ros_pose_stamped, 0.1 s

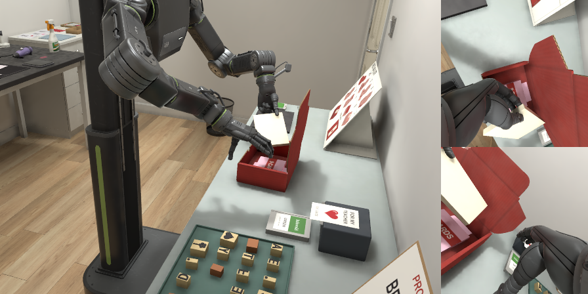R 434 -206 938, 27 2 -96, 96 6 27, 81, tips 12 -19 100, 18 97 100, 3 97 101, -11 98 98, -24 94 81. L 471 31 976, 41 -84 -35, 4 -36 93, 4, tips 11 -27 105, 21 -44 105, 6 -45 104, -8 -36 47, -18 -35 43. Base. Camera 584 -1164 1430, -22 87 -44, 96 26 5
right_pose: {position: {x: 0.4342, y: -0.2065, z: 0.9378}, orientation: {x: 0.679, y: 0.721, z: 0.101, w: 0.094}}
right_gripper: {position: 0.0806}
right_thumb: {thumb_x: 0.0125, thumb_y: -0.0187, thumb_z: 0.0996}
right_index: {index_x: 0.0177, index_y: 0.0971, index_z: 0.1001}
right_middle: {middle_x: 0.0032, middle_y: 0.0974, middle_z: 0.1008}
right_ring: {ring_x: -0.0105, ring_y: 0.0977, ring_z: 0.0976}
right_little: {little_x: -0.0235, little_y: 0.0943, little_z: 0.0811}
left_pose: {position: {x: 0.4708, y: 0.0309, z: 0.9757}, orientation: {x: 0.809, y: 0.136, z: 0.163, w: 0.548}}
left_gripper: {position: 0.0040}
left_thumb: {thumb_x: 0.0109, thumb_y: -0.0274, thumb_z: 0.1045}
left_index: {index_x: 0.0208, index_y: -0.0436, index_z: 0.1050}
left_middle: {middle_x: 0.0055, middle_y: -0.0445, middle_z: 0.1036}
left_ring: {ring_x: -0.0084, ring_y: -0.0360, ring_z: 0.0471}
left_little: {little_x: -0.0182, little_y: -0.0348, little_z: 0.0426}
base: {forward: 0.0000, left: 0.0000, turn_left: 0.000}

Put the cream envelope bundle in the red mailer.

right_pose: {position: {x: 0.4335, y: -0.2063, z: 0.9382}, orientation: {x: 0.679, y: 0.721, z: 0.101, w: 0.094}}
right_thumb: {thumb_x: 0.0127, thumb_y: -0.0189, thumb_z: 0.0988}
right_index: {index_x: 0.0177, index_y: 0.0971, index_z: 0.0995}
right_middle: {middle_x: 0.0032, middle_y: 0.0966, middle_z: 0.1014}
right_ring: {ring_x: -0.0105, ring_y: 0.0979, ring_z: 0.0976}
right_little: {little_x: -0.0237, little_y: 0.0953, little_z: 0.0802}
left_pose: {position: {x: 0.4777, y: 0.0210, z: 0.9459}, orientation: {x: 0.839, y: 0.125, z: 0.097, w: 0.520}}
left_gripper: {position: 0.0000}
left_thumb: {thumb_x: 0.0162, thumb_y: -0.0548, thumb_z: 0.0924}
left_index: {index_x: 0.0177, index_y: -0.0344, index_z: 0.1012}
left_middle: {middle_x: 0.0034, middle_y: -0.0280, middle_z: 0.0929}
left_ring: {ring_x: -0.0085, ring_y: -0.0362, ring_z: 0.0470}
left_little: {little_x: -0.0179, little_y: -0.0349, little_z: 0.0425}
base: {forward: 0.0002, left: 0.0000, turn_left: 0.000}
